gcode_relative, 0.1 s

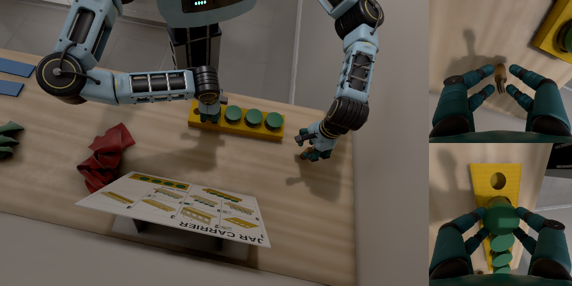R 309 -73 956, -20 19 -96, -84 48 27, 41, tips 20 -28 130, 19 30 131, -19 28 131, -19 -27 131. L 544 168 955, 0 0 -100, -99 11 0, 21, tips 19 20 130, 19 -17 129, -19 -17 128, -19 17 129. Base. Camera 691 -239 1648, -35 17 -92, 35 94 4

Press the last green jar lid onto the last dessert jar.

T1 G91 G1 X-1.2 Y0.6 Z-0.8 A0.0 B0.0 C0.0 S26.3
T2 G91 G1 X1.5 Y0.4 Z-6.9 A0.1 B0.0 C3.7 S34.8
